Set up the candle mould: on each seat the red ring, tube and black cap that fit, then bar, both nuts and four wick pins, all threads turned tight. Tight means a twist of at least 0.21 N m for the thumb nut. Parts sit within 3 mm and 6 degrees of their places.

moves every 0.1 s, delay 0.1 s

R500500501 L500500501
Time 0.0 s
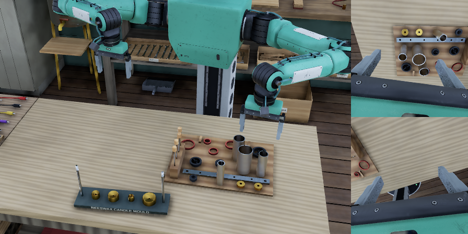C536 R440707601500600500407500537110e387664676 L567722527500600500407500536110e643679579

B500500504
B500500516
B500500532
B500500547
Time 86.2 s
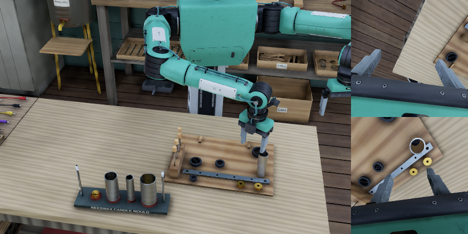C536 R568749542500600501576501435068e483684583 L641723556500600501400500493110e687679635

R526511510
R516509506
R507508503
R500506501
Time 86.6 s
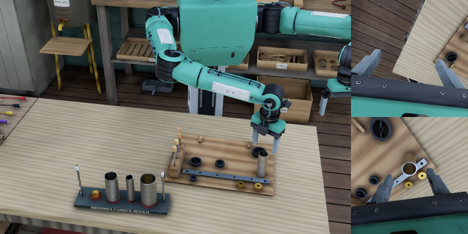C536 R577753545500600501576501435068e493688584 L641723556500600501400500493110e687679635

R499503501
hold
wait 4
R498499501
hold
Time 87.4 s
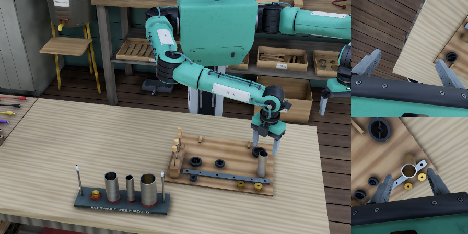C536 R578754545500600501576501435068e494689584 L641723556500600501400500493110e687679635

R498500501
hold
hold
R499502501500500500481
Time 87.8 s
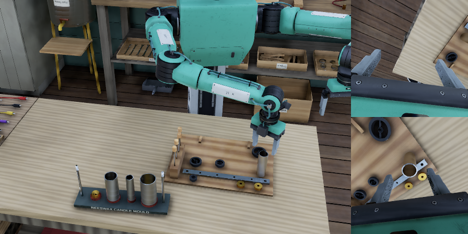C536 R577754545500600501576501435068e493689584 L641723556500600501400500493110e687679635

R499505501e503499500
R499508501
R500510501
R500514502500499500500
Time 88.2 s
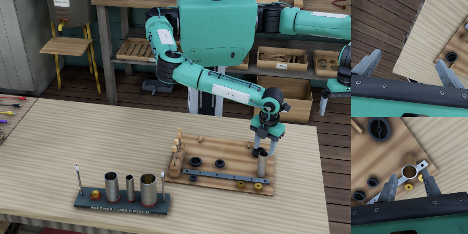C536 R577757545500600501576501435049e494689584 L641723556500600501400500493110e687679635

R499516501
R499517501
R499516501
R499513501
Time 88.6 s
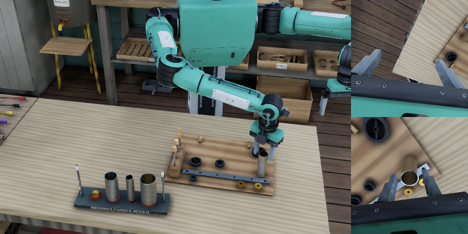C536 R577764545500600501576501436049e494693584 L641723556500600501400500493110e687679635

R499509501
R500505501
hold
R499500501
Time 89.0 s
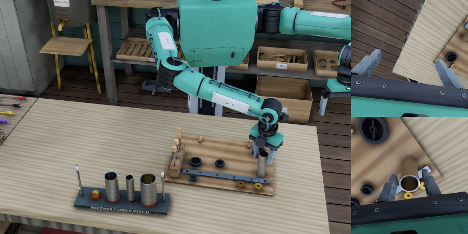C536 R577767545500600501576501436049e495695584 L641723556500600501400500493110e687679635

hold
R499500501500500500460
R499499501500500500460
R499499501500500500465
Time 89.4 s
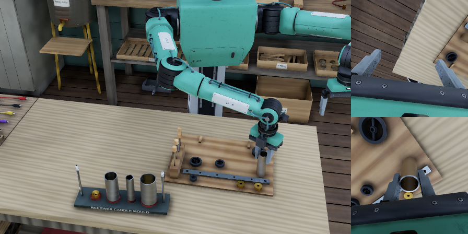C536 R577767545500600501576501436035e495695584 L641723556500600501400500493110e687679635

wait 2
R500496501
R497491501
R486485499
R472482495e474487497
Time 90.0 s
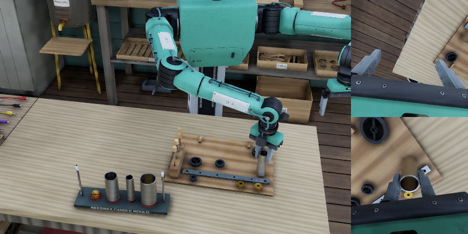C536 R577765545500600501576501436035e494695584 L641723556500600501400500493110e687679635

R458480492e461485498
R450480492e455485499
R447481492e454487501
R446481491
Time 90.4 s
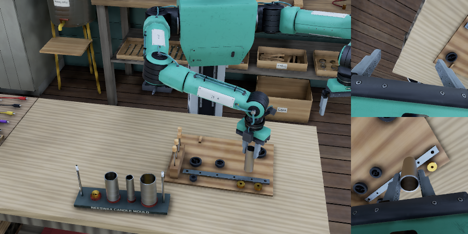C536 R562758542500600501576501436035e479689583 L641723556500600501400500493110e687679635

R446480491
R445482491
R446483491e460489509
R446483490
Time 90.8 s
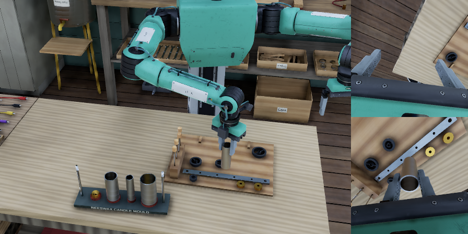C536 R540750538500600501576501436035e460685585 L641722556500600501400500493110e687679635

R446483490
R445485491
R445485491e466494514
R445485491e468493515
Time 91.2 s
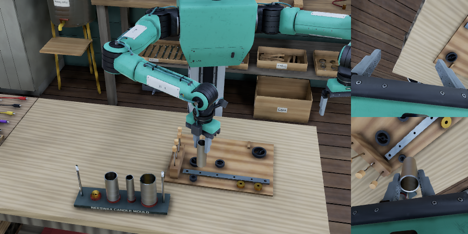C536 R517743534500600501576501436035e444682590 L641723556500600501400500493110e687679635

R446486491e471493515
R445487491500501500500
R445487490
R445488490
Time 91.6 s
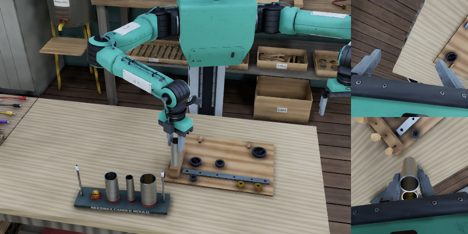C536 R494737529500600501576501435035e430679597 L641722556500600501400500493110e687679635

R445489491e480498513
R445490491e482496513
R444491491e484497512
R444493491e486499511
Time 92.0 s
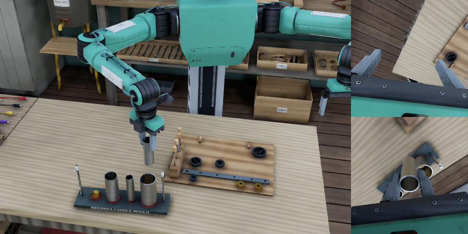C536 R471733525500600501576501435035e421678603 L641722556500600501400500493110e687679635

R444495490
R445497490
R444502491
R446507491e495504504
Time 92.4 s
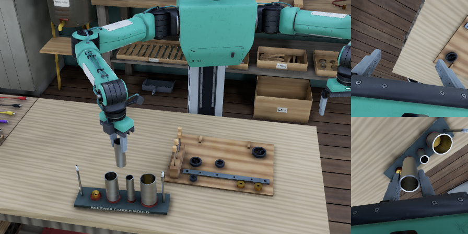C536 R448731520500600501576501435035e415679607 L641722556500600501400500493110e687679635

R452520492e497509502
R461531493e499513500
R477539496e500516499
R492539499
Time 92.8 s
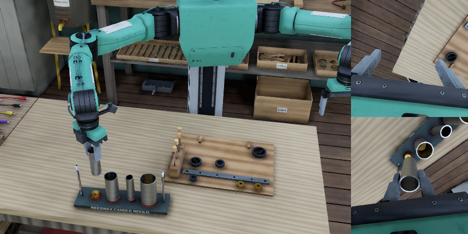C536 R428738517500600501576501435035e414683608 L641722556500600501400500493110e687679635

R500534501
R501528501
R501520501
R501513501
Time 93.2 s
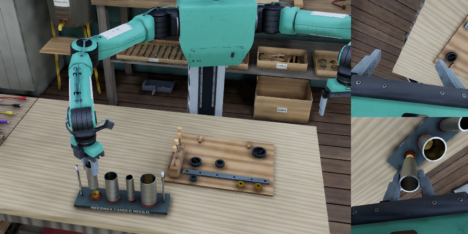C536 R425753516500600501576501435035e414689608 L641722556500600501400500493110e687679635

hold
R500501501
hold
hold
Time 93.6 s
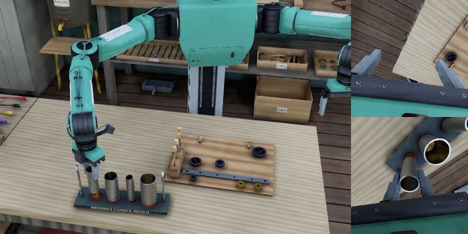C536 R425757516500600501576501435035e414691608 L641722556500600501400500493110e687679635

hold
hold
R502499501
hold
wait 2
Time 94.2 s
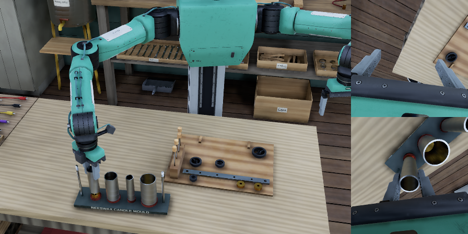C536 R426756516500600501576501435035e414691607 L641722556500600501400500493110e687679635

R500502502
R500505502
R499507502499500501500
R500507501
R500506501
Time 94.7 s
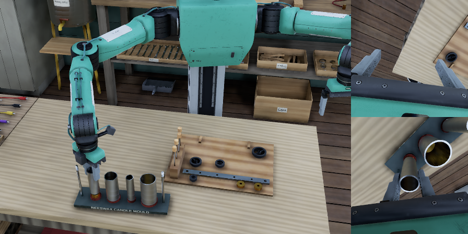C536 R426758517499600501576501435035e413691608 L641722556500600501400500493110e687679635

R500506501
R500506501
R500506501
R500506501
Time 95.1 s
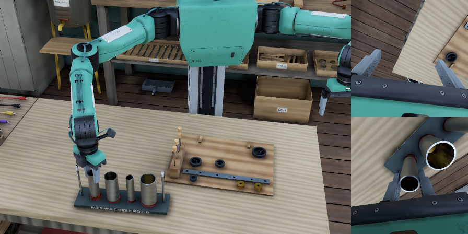C536 R426761517499600500576501435035e413693608 L641722556500600501400500493110e687679635

R500505501
R500503501
R500501501
hold
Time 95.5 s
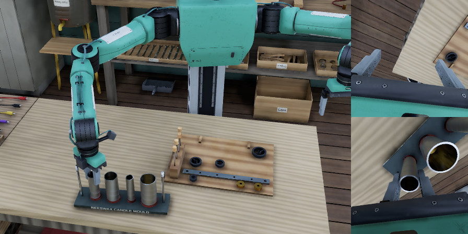C536 R426763517499600500576501435035e414694608 L641722556500600501400500493110e687679635

hold
R500501501500500500517
hold
hold
hold
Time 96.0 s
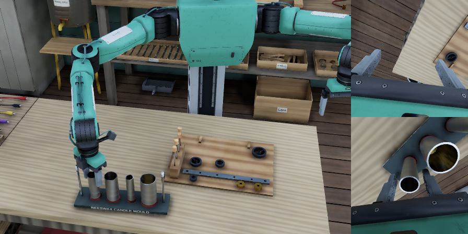C536 R426763517499600500576501435052e414694608 L641723555500600501400500493110e687679635

R500497501
R500493501
R500486501e500491499
R500478501
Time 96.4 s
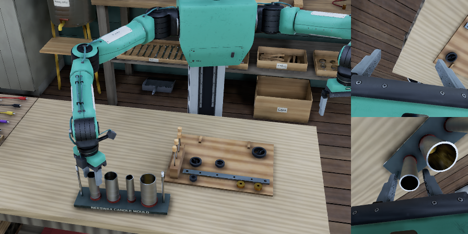C536 R426762517499600500576501435052e414693608 L641722556500600501400500493110e687679635

R510472505
R527472511500501500500
R541475515
R548481518501502500500e500488501
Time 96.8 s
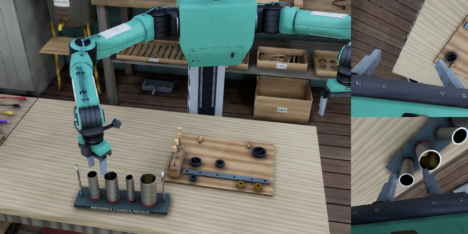C536 R433751519499600500575501434052e412688609 L641722556500600501400500493110e687679635

R551487519
R553491520500502500500
R554493520500502499500
R553494520e509495492
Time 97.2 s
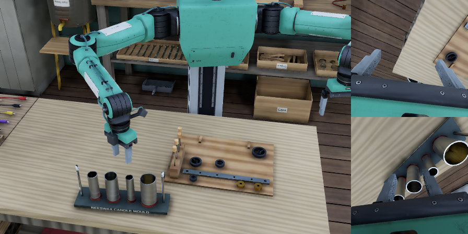C536 R454746527499600500574501432052e412685609 L641722556500600501400500493110e687679635

R553496519501502499500e512494490
R554497519e515494488
R554500520500502500500
R553501520
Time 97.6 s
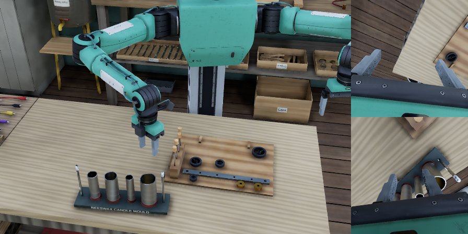C536 R477744534499600501572501431052e416682606 L641723556500600501400500493110e687679635

R553502520500502499500
R553504520e523498484
R553507520501502500500
R552509519
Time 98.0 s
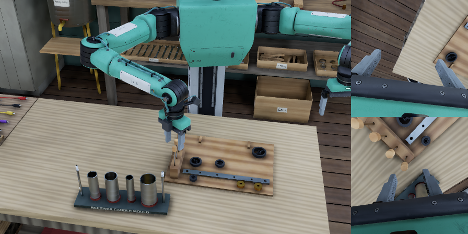C536 R499745542499600501570501429052e425682600 L641722555500600501400500493110e687679635

R552513519500502500500
R551515518
R549519518500501499500e533508484
R547524518500501499500e534510485
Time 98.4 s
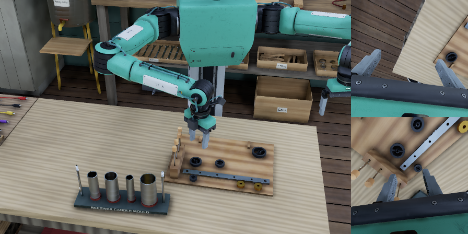C536 R521751550499600501568501427052e437684592 L641723556500600501400500493110e687679635

R542530516500502499500e533512487
R534536513e528519489
R524536509e522522493
R514533506e514517496
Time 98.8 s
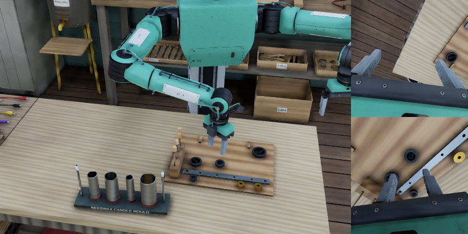C536 R537764556499600502567501426052e451689587 L641722555500600501400500493110e687679635

R506527504e508515498
R502518501e505511499
R500511500
R499505501
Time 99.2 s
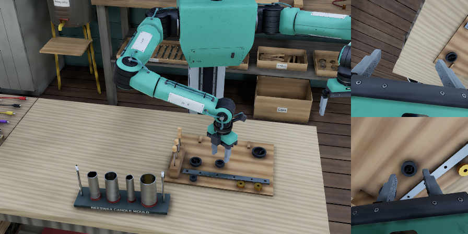C536 R540774557500600501567501426052e455696586 L641722555500600501400500493110e687679635

hold
hold
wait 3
R499500500
hold
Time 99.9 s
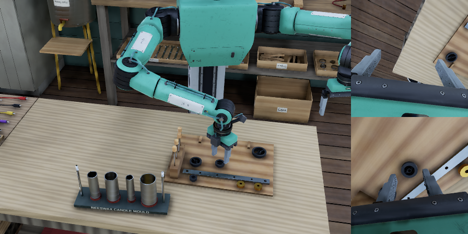C536 R540775557500600501567501426052e455696586 L641723556500600501400500493110e687679635

hold
hold
R499504502
R500509502499501500500
R500513502
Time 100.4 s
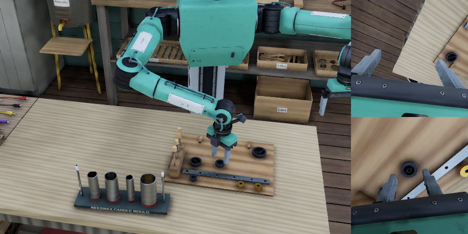C536 R540775557500600501567501426052e455697586 L641723556500600501400500493110e687679635

R500515501
R499513501
R499510501
hold
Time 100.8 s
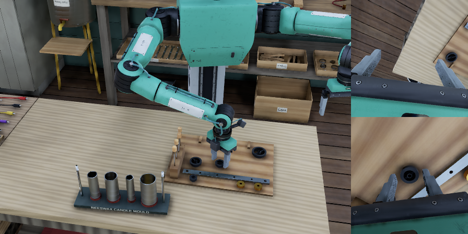C536 R540781557500600501566501425052e455700586 L641723556500600501400500493110e687679635

hold
hold
R500500501500500500460
R500500501500500500460
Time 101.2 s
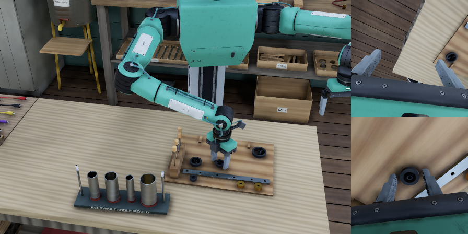C536 R540782557500600500566500425052e456701586 L641723556500600501400500493110e687679635

R500500501500500500461
hold
R499496501
R499490501
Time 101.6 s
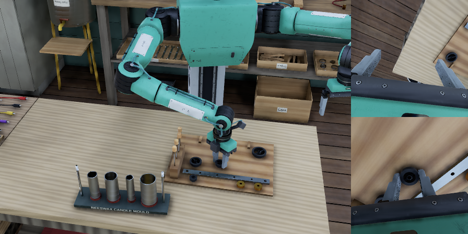C536 R540782557500600501566501425036e456701586 L641723556500600501400500493110e687679635

R498480500
R495469499e495481500
R489459497500501500500
R482455495500503500500
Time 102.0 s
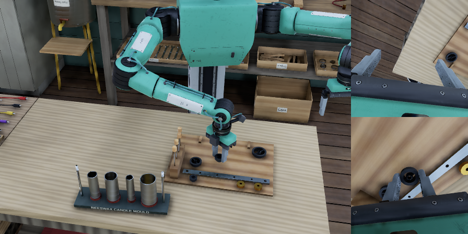C536 R538772557500600500566500425036e454696586 L641723555500600501400500493110e687679635

R473456493501504500500
R466460490501504500500
R461466487500505500500e472480512
R457471486500506500500
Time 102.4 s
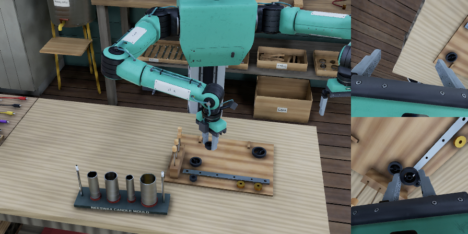C536 R527755553500600501562501422036e444687589 L641723556500600501400500493110e687679635

R454476485500506501500
R452480484500506501500
R451484483500506500500
R450488483500507500500e474495516
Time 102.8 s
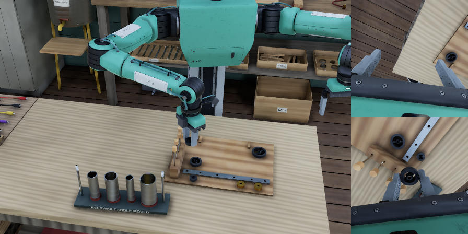C536 R508745546500600501555501416036e432682595 L641722556500600501400500493110e687679635

R449490483500507500500e476495516
R449492483500506501500e479497515
R449495483500506501500e481501514
R449496483500507500500e483501513
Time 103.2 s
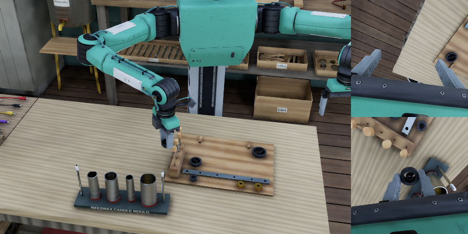C536 R486741538500600501547501412036e421681602 L641723556500600501400500493110e687679635

R449497483500507500500e485501512
R448498483499507501500e487501511
R449500483499507501500e490503508
R449502483500507500500e492503507
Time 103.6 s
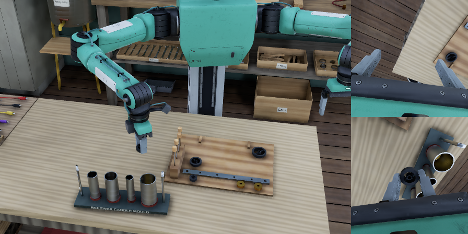C536 R465740531500600501538501407036e415681607 L641723556500600501400500493110e687679635

R449503483500507500500
R449504483499506501500
R451506483499506501500
R453507484500506500500
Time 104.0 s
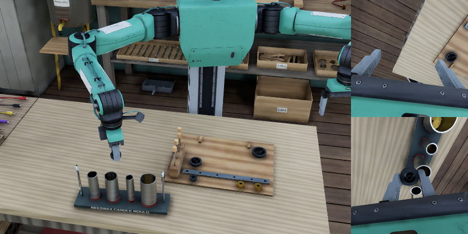C536 R444742523500600501529501404036e412683610 L641722556500600501400500493110e687679635

R458509486500506500500e504504496
R465510488499505501500e505504494
R476510492499503501500e504503497
R489511497
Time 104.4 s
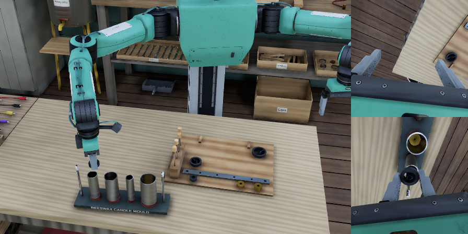C536 R427746517500600501521501402036e413685609 L641722556500600501400500493110e687679635

R498510500
R501508501
R501504501
hold
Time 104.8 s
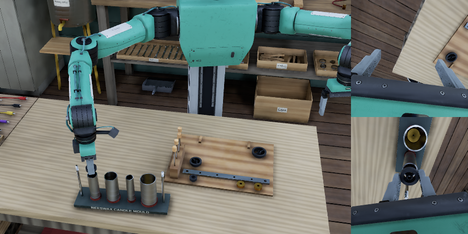C536 R426750517499600501521501402036e413687608 L641723556500600501400500493110e687679635

R500500501
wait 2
R500503501
R500505501500500501500
R500506500
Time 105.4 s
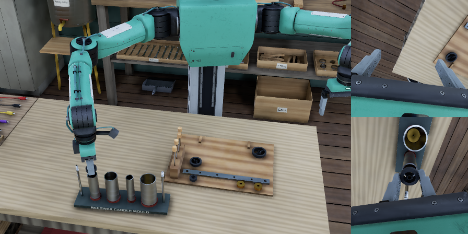C536 R426750517499600501521501402036e413687608 L641722556500600501400500493110e687679635

R500506500
R500506501
R500505501
R500504501
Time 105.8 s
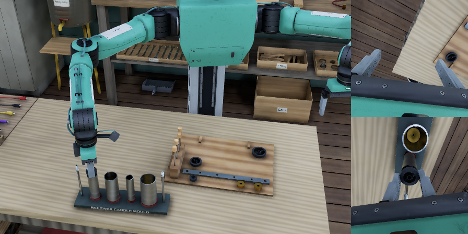C536 R426753516499600501521501402036e414688608 L641722556500600501400500493110e687679635

R500504501
R500504501
R500504501
hold
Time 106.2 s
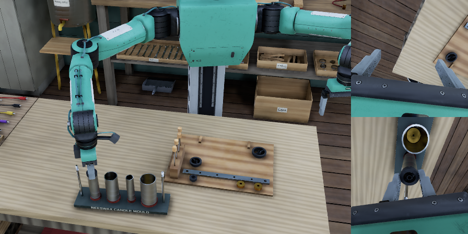C536 R425755516499600501521501402036e414689608 L641722556500600501400500493110e687679635

hold
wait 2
R500501501500500501535
hold
hold
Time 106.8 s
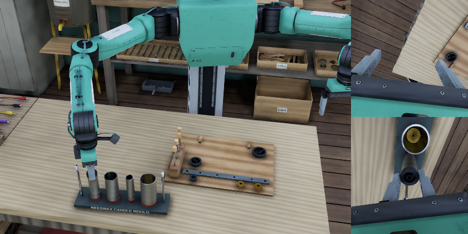C536 R425756516498600501521501402037e414689608 L641722556500600501400500493110e687679635

hold
R500498502
R500492502
R503485502
